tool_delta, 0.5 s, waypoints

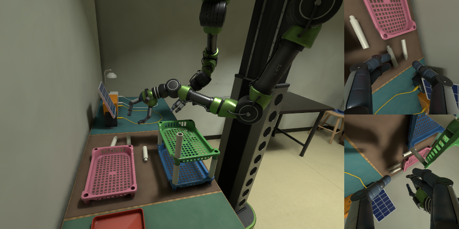R 37 377 878, -56 58 -59, 32 -50 -80, 45, tips 0 -32 145, 12 31 147, -12 31 147. L -153 382 761, -53 82 -23, -85 -49 20, 46, tips 0 32 145, 12 -31 147, -12 -31 146. Base. Camera 538, 3 42 91, 100 -7 0

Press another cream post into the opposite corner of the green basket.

R500500500500500500501t500500500i500500500m500500501 L451499582549479473499t500500500i500500500m500500500 B500500500
